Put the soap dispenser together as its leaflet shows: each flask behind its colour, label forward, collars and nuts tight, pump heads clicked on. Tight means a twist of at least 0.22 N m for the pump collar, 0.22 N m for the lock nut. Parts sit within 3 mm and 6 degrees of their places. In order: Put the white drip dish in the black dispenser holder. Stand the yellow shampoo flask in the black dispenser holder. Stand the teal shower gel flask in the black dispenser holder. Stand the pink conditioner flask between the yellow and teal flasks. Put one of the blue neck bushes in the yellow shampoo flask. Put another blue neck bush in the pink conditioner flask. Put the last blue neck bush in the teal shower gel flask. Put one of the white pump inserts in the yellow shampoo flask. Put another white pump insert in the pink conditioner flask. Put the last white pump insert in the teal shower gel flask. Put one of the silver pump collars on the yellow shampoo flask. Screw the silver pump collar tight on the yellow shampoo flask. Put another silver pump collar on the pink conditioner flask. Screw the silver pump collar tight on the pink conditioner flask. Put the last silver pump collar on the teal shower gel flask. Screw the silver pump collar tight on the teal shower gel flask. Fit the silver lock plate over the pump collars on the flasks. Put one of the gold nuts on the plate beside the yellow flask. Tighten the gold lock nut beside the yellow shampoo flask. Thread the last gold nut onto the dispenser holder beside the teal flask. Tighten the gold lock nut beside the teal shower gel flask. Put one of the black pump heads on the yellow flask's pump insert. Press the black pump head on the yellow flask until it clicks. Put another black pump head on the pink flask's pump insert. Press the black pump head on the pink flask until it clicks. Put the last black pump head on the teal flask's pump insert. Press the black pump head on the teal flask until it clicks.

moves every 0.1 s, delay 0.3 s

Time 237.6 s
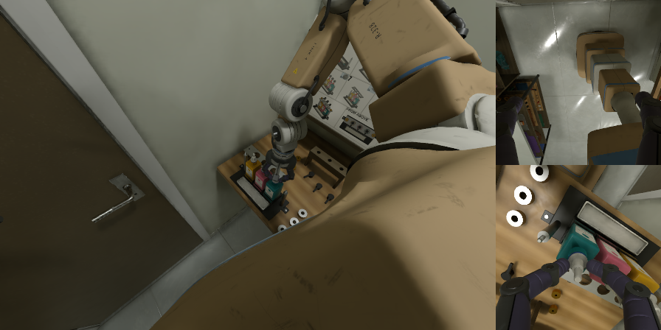C555 R523638330500600501406500535023t500480646i500519647e544519347 L403556254512598486577500564126t500575646i500426647e400483208 E460555

hold
R501493499e506497500
R501485498e512493499
R501479498e516491498
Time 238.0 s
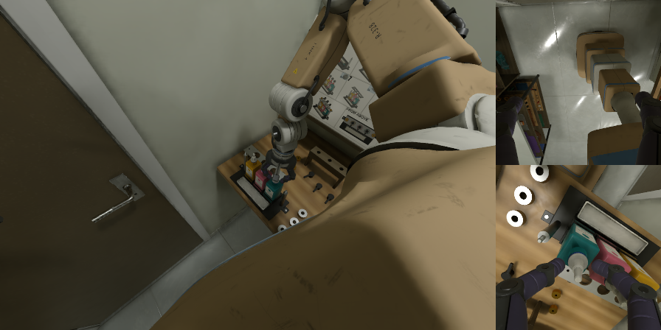C555 R523638329500600501406500535030t500476646i500523647e544519347 L403556254512598486577500564126t500575646i500426647e400483208 E460555

R500476498e519490498
R500477499e513489496
R500481499e507487496
R500487499
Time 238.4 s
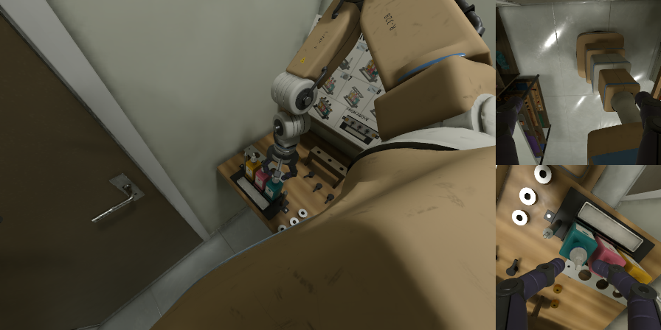C555 R524630329500600501406499535030t500476646i500523647e552515346 L403556254512598486577500564126t500575646i500426647e400483208 E460555

R500494499
hold
hold
hold
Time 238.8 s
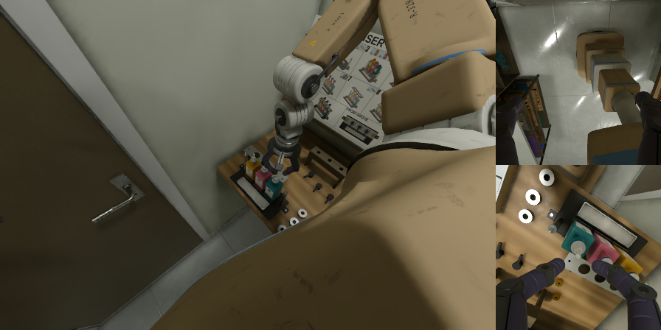C555 R524624330500600501406499535030t500476646i500523647e554512345 L403556254512598486577500564126t500575646i500426647e400483209 E460555

hold
R500495498e497495499 L500495498e501497502
R500488499e494485498 L500488498e501489502
R500481499e493478498 L501482498e501483502
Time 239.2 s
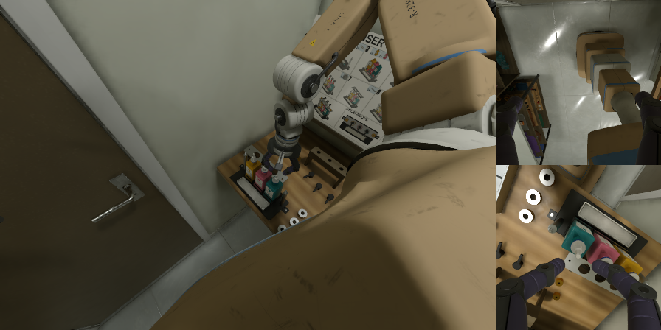C555 R524625329500600501406500535030t500476646i500523647e554512344 L403556254512598486577500564126t500575646i500426647e400483208 E460555

R500480498e494478499 L501481498e500481503
R501483498e495481499 L500484498e500484503
R500490499e496490499 L500491498e500492503
R500496499
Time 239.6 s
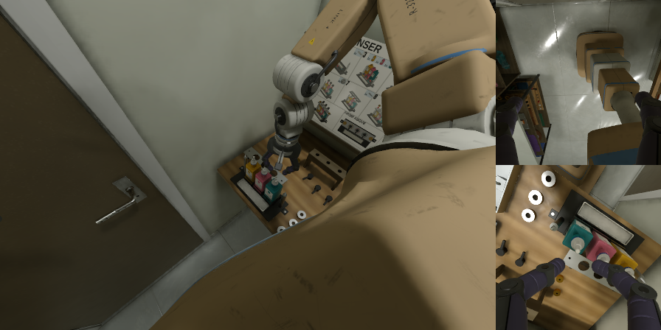C555 R523624330500600501406500535030t500476646i500523647e552510344 L403556254512598486577500564126t500575646i500426647e400483208 E460555

hold
hold
hold
hold
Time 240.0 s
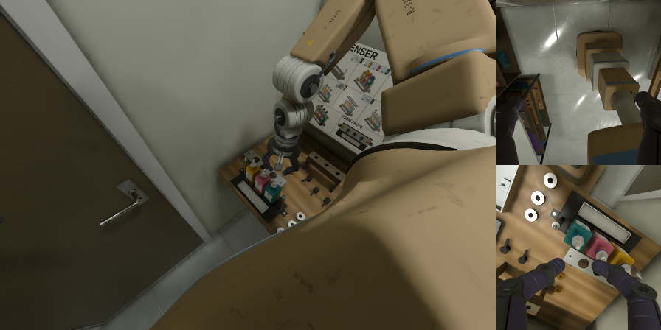C555 R523624330500600501406500535030t500476646i500523647e552509344 L403556254512598486577500564126t500575646i500426647e400483208 E460555

R502498501501500500500
R505496507502501500500
R509494513504503499500
R513492519505504499500e511491496
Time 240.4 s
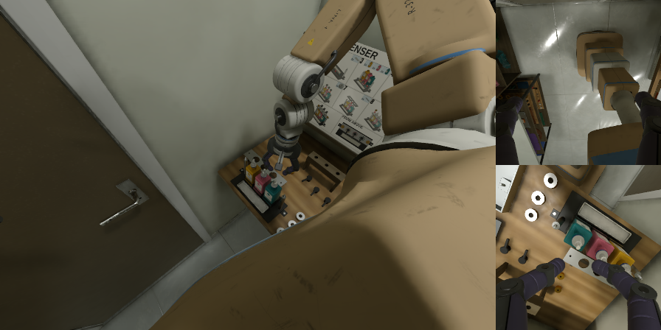C555 R524624330500600501406500535030t500476646i500523647e552509344 L403556254512598486577500564126t500575646i500426647e400483208 E460555

R518489524506505499500e516489494
R522487527507506499500e521489492
R527486529508508499500e524489490
R532485530508509499500e528490489
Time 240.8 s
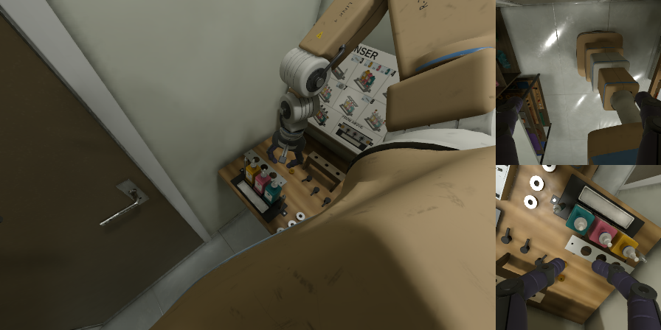C555 R529621338501600508408498540030t500476646i500523647e558506342 L403556254512598486577500564126t500575646i500426647e400483208 E460555

R536484528508510499500e531492487
R539486524507510499500
R540489519506510499500
R541492513505511499500
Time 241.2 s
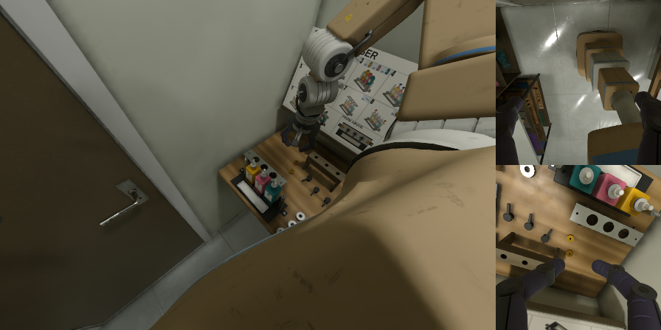C555 R541616350503598517413494550030t500476646i500523647e568502338 L403556254512598486577500564126t500575646i500426647e400483208 E460555

R538497507503510500500e534508484
R534503500501509501500e535516485
R529510494499508503500e532521486
R522515489497506503500e530526488
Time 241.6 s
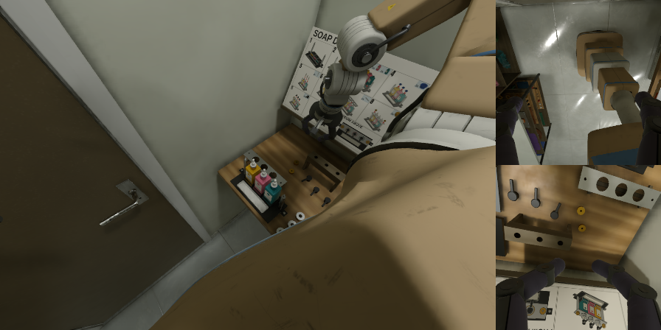C555 R558613359507597524422490562030t500476646i500523647e584502331 L403556254512598486577500564126t500575646i500426647e399483208 E460555

R513521484495503504500e527532490
R503525481494501504500e522537494
R495527480493498505500e516539497
R487527480493495505500e508538502
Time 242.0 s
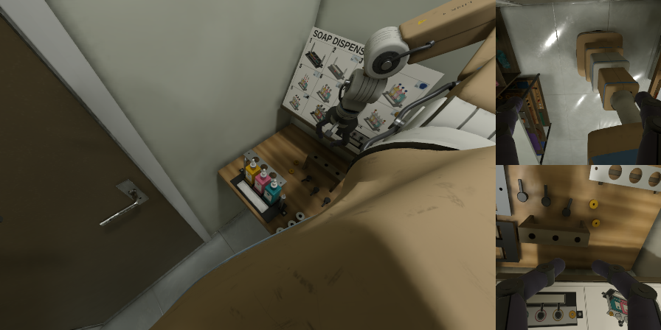C555 R569619356504598520429489570030t500476646i500523647e599511324 L403556254512598486577500564126t500575646i500426647e399484209 E460555

R480525480493492505500e503537505
R477522482494489504500e499535508
R474519484495487503500e492530513
R473516486495486502500e487526516
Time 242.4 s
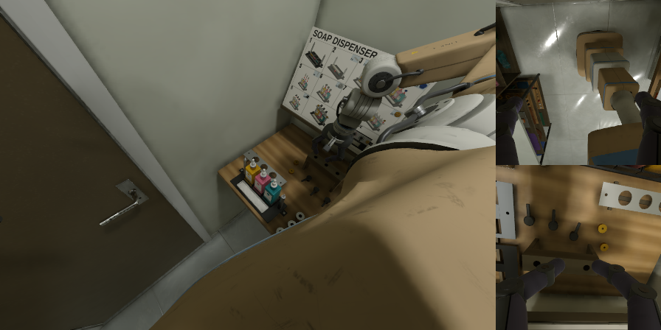C555 R564632347495600508426491566030t500476646i500523647e607530322 L403556254512598486577500564126t500575646i500426647e399483209 E460555

R474513489496485501500e486524515
R476509493498485500500e484520515
R480505496499485499500e483514515
R484502499500485499500e481506516
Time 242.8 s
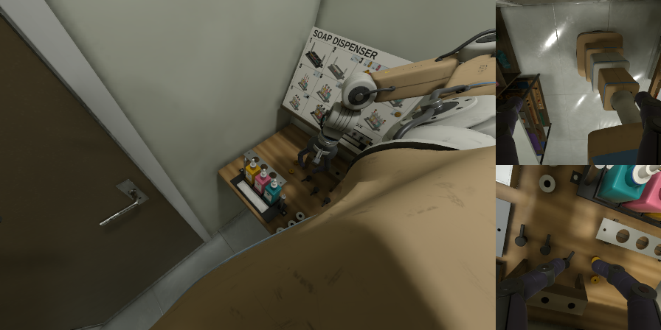C555 R552640341491600499414492550030t500476646i500523647e602542328 L403556254512598486577500564126t500575646i500426647e399483208 E460555

R486501501501485498500e481501516
R489499504502487497500e481498515
R493498504502489497500e483498512
R495496505502490497500e485497510
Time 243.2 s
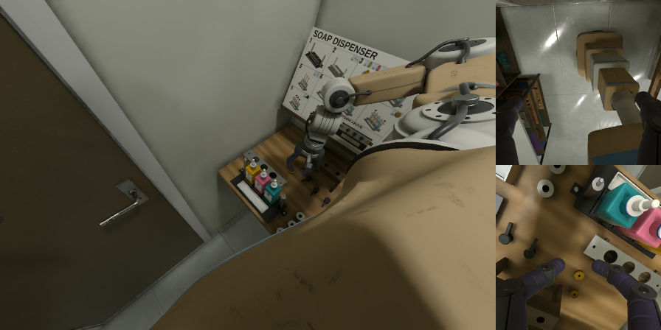C555 R546642341492600496405494532030t500476646i500523647e597545332 L403556254512598486577500564126t500575646i500426647e399483208 E460555

R496496505502491497500e487496509
R497496504502494497500
R499497503502496498500
R499498501501497499500
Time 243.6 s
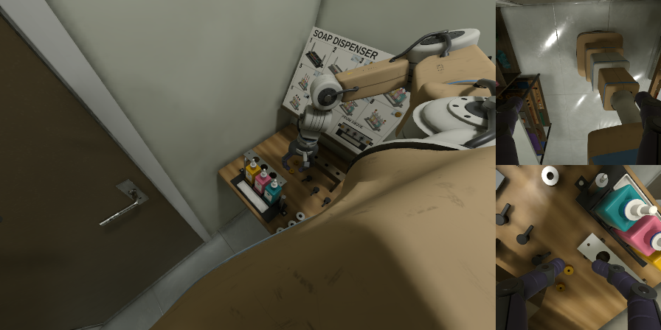C555 R542642344498600498401498513030t500476646i500523647e589543338 L403556254512598486577500564126t500575646i500426647e399483208 E460555

R500498499
hold
hold
R506505489500493500500t500496500i500503500
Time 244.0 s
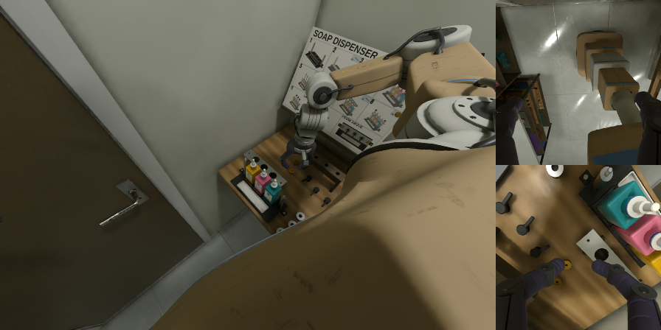C555 R542641345500600500400500509030t500476646i500523647e587543339 L403556254512598486577500564126t500575646i500426647e399483208 E460555

R513511478500484500500t500493500i500507500
R517516467501476500500
R516519460501472500500
R511520453500470500500
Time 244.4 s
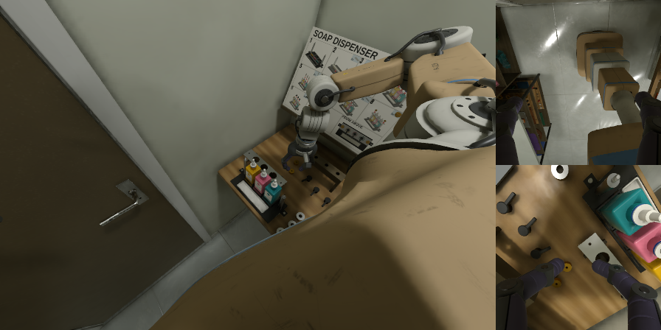C555 R545644340500600499400500497036t500473646i500526647e590544338 L403556254512598486577500564126t500575646i500426647e400483208 E460555

R502518451500470500500e490513505
R492517451500469501500e477518510
R485515452500469501500e469526511
R479513455500470500500e460535510
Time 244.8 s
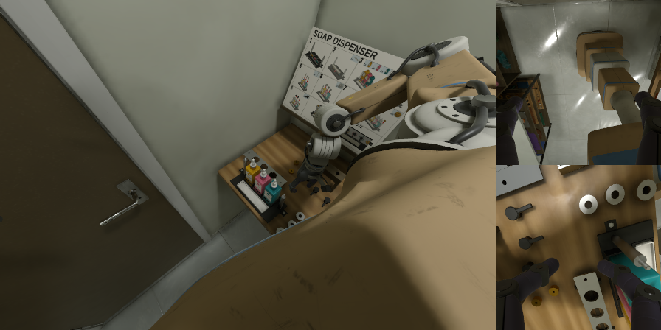C555 R549652325500600500408500460044t500470646i500530647e591547336 L403556254512598486577500564126t500575646i500426647e399483209 E460555

R473514457500470500500
R469516462500470500500
R469518469500473500500
R475518482500483500500
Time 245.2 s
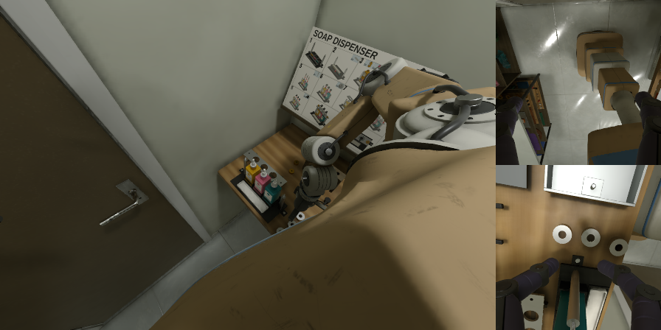C555 R542659305500600500436500423044t500469646i500530647e578559341 L403556254512598486577500564126t500575646i500426647e399483209 E460555

R484516493500492500500
R493509498
hold
hold
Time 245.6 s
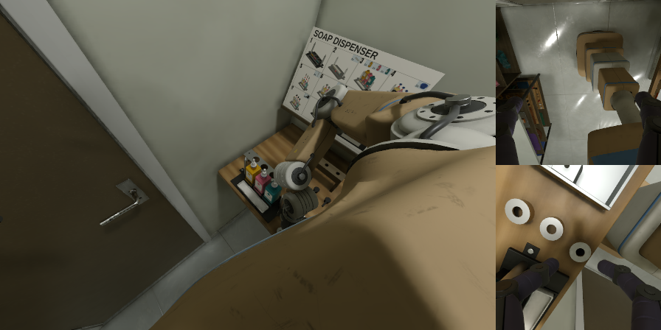C555 R531667295500600500464500407044t500469646i500530647e555573340 L403556254512598486577500564126t500575646i500426647e400483209 E460555

R500499500
hold
R501500499
R503508499
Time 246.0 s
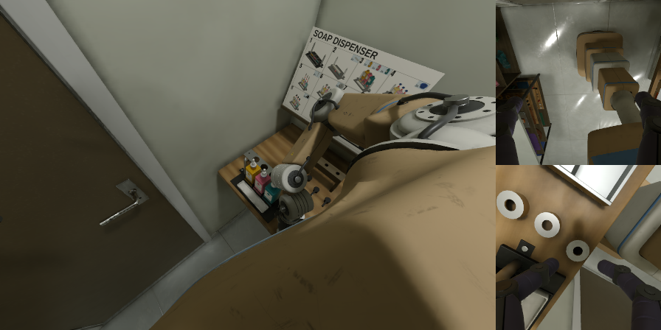C555 R529669295500600500465500406044t500469646i500530647e553575339 L403556254512598486577500564126t500575646i500426647e400483209 E460555

R504515499
R503517499
R501516499
R501514499
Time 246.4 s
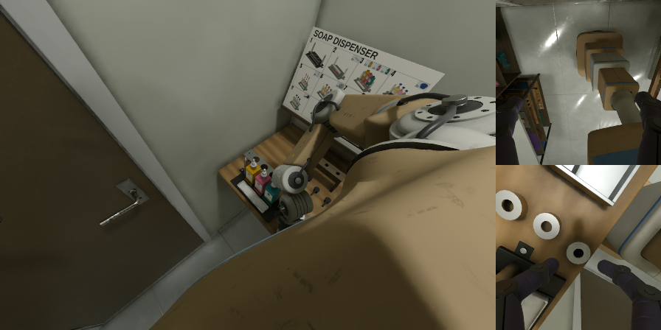C555 R530672295500600500465500406044t500469646i500530647e554575339 L403556254512598486577500564126t500575646i500426647e400483209 E460555

R500510499
R500505499
hold
hold
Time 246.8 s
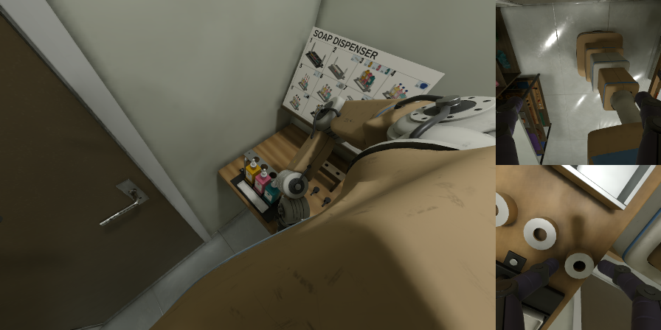C555 R531679295500600500465500406044t500469646i500530647e556579337 L403556254512598486577500564126t500575646i500426647e400483209 E460555

hold
Rt500505500i500495500
hold
Rt500505500i500495500
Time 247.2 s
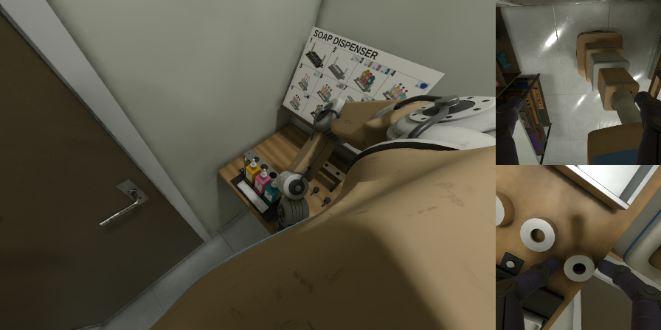C555 R530680295500600500465500406044t500469646i500530647e556579336 L403556254512598486577500564126t500575646i500426647e400483209 E460555

Rt500505500i500495500
Rt500505500i500495500
Rt500505500i500495500
Rt500502499i500495498
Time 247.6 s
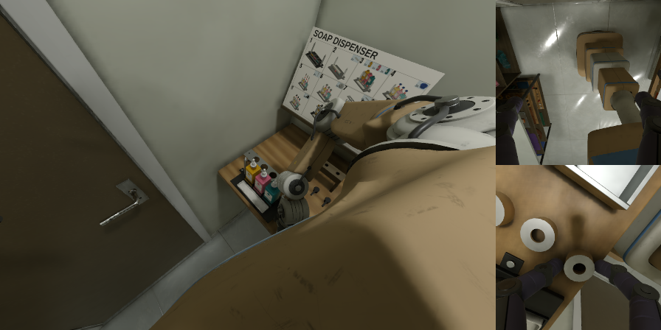C555 R531680295500600500465500406035t500475646i500526647e556579336 L403556254512598486577500564126t500575646i500426647e400483209 E460555

Rt500507498i500488496
Rt500512496i500481493
Rt500513495i500481493
R500494499t500514495i500481493
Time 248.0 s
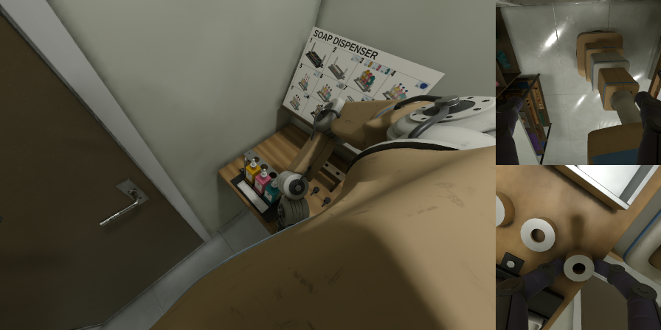C555 R531680295500600500465500406030t500477646i500523646e556579336 L403556254512598486577500564126t500575646i500426647e400483209 E460555

R500485499i500481493e497492505
R496477498t500511497i500483495e492490507
R490471497t500510497i500485496e483490507
R485465500t500511497i500483495e474487509
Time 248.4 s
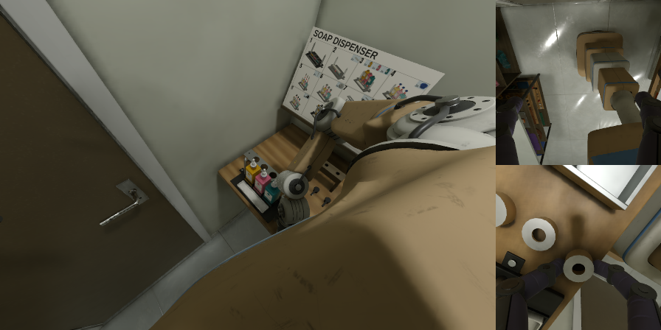C555 R530677295500600500465500406028t500478646i500522646e556578337 L403556254512598486577500564126t500575646i500426647e400483209 E460555

R482460507t500513496i500481494e472479512
R482458515500497499500i500480493e477471514
R483459522500492499500t500513495e486464515
R486461528500489499500
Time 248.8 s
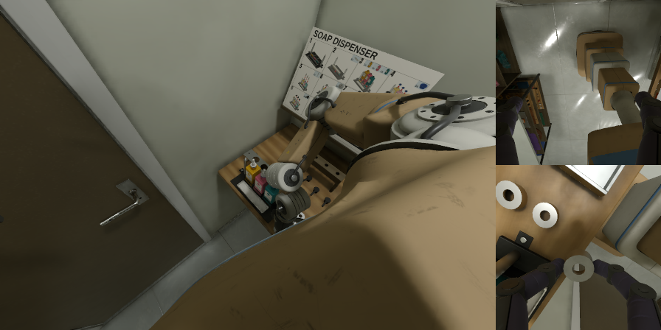C555 R526665295499600500465500406028t500478646i500523647e550574340 L403556254512598486577500564126t500575646i500426647e400483209 E460555

R488462532500488499500
R489465535500487499500e509456511
R489469537500487499500e512457509
R489472539500488500500
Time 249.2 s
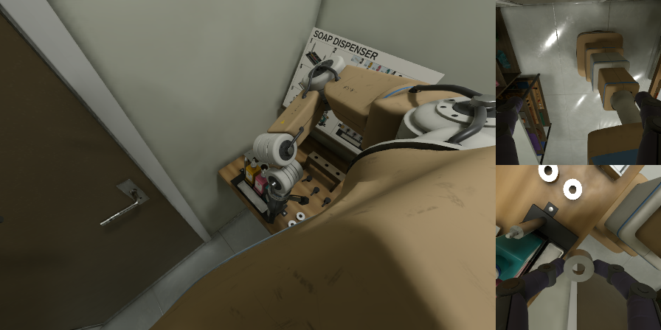C555 R519648306499600500477499403028t500478646i500523646e546560346 L403556254512598486577500564126t500575646i500426647e400483209 E460555

R489474541500488500500t500511496i500483494
R489478543501488500500t500509497i500485495
R489484545501488500500t500511496i500483494
R487491545500488500500t500512496i500481493
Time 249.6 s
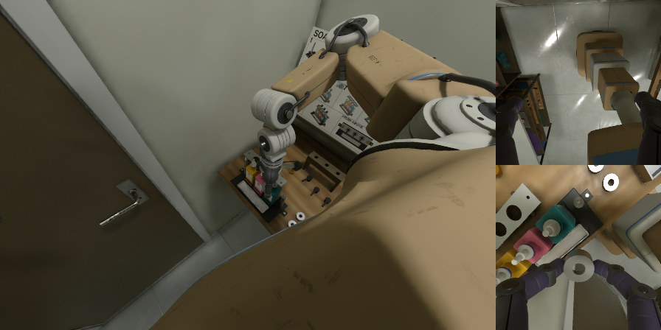C555 R514635323500600499495499400028t500478646i500523647e552543349 L403556254512598486577500564126t500575646i500426647e400483208 E460555

R486499543500488500500t500513496i500480493
R487506536501489500500
R489512525502492500500e483503502
R493511512502495500500
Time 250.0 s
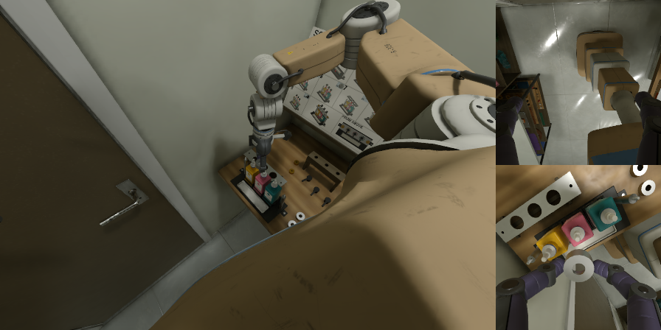C555 R509630343500600499513499401028t500478646i500522646e556537349 L403556254512598486577500564126t500575646i500426647e400483208 E460555

R497505503
Rt500511496i500483494
Rt500507498i500489497
Rt500506499i500491498
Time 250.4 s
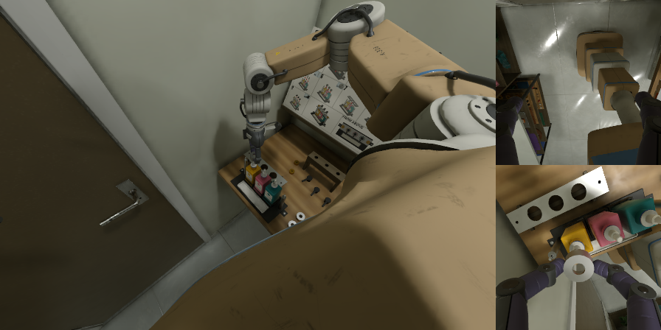C555 R505634352500600499524499403028t500478646i500522646e551538349 L403556254512598486577500564126t500575646i500426647e400483208 E460555

R500501499
R499505499501500500500t500506498
R499510499
R500514499
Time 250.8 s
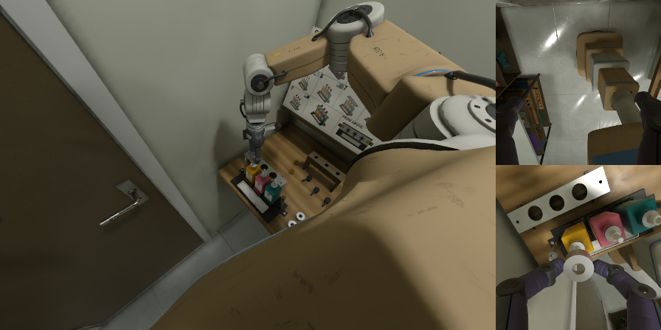C555 R505635353500600500524500403029t500477646i500523647e551538349 L403556254512598486577500564126t500575646i500426647e400483208 E460555

R501516499
R501517498
R500512498
hold
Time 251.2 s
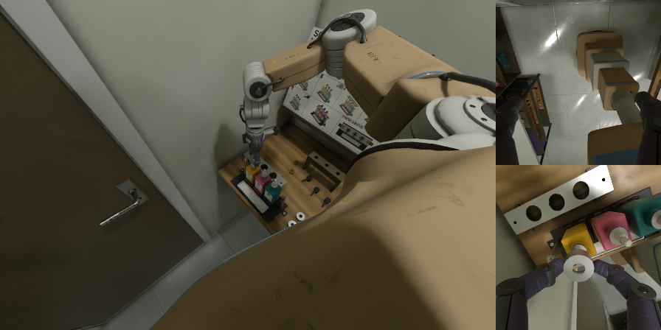C555 R504640353500600501524500403029t500477646i500523647e550541349 L403556254512598486577500564126t500575646i500426647e400483208 E460555

hold
hold
R501500499
R501502499
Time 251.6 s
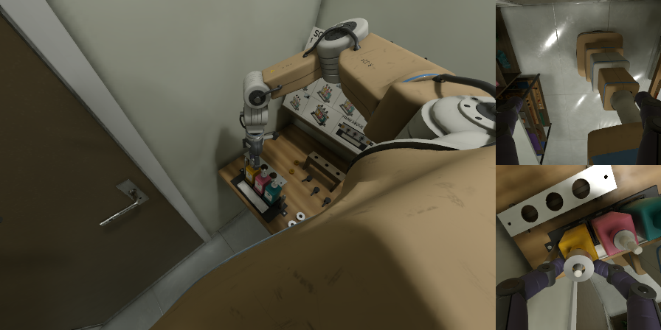C555 R504645353500600501524501403029t500477646i500523647e548544349 L403556254512598486577500564126t500575646i500426647e400483208 E460555

R501502499500500499500
R501502498
R500503498
R500503499
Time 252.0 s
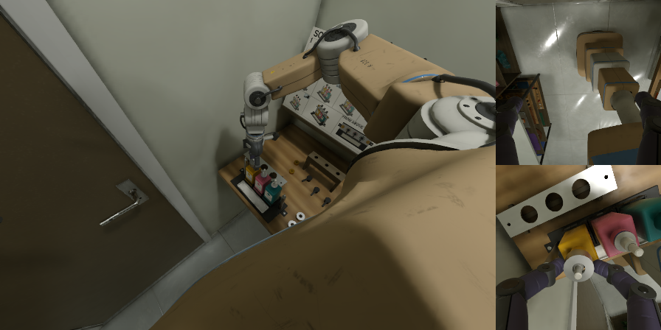C555 R505646353500600501524501403029t500477646i500523647e549544349 L403556254512598486577500564126t500575646i500426647e400483208 E460555

R500503499
R500503498
hold
Rt500507498i500489497
